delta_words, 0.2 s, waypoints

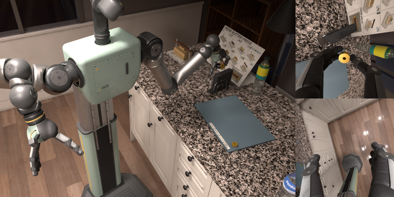R -285 736 583, 33 90 -28, -93 26 -24, 126, tips 0 -75 145, 23 74 147, 0 74 147, -23 74 147. L 481 953 1503, 44 86 26, 88 -47 9, 24, tips 0 20 144, 23 -14 145, 0 -21 147, -23 -87 141. Base. Camera 1187, 1 63 77, 100 -1 0

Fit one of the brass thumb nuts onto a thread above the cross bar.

R right 0i500500500m500500500r500500500 L left 6 up 8 away 26 tipnear 1 ccw 5 tipright 2 close 15t500494498i500499500m500510497r500500500 B500500500
